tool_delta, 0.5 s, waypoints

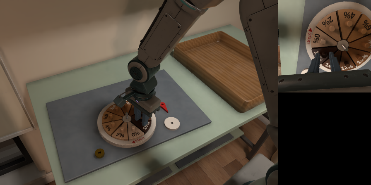R 23 579 482, 0 100 0, -71 0 70, 24. Base. Camera 639, 2 69 73, 100 -3 0

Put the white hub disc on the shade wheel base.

R449462483500500549550 B500500500
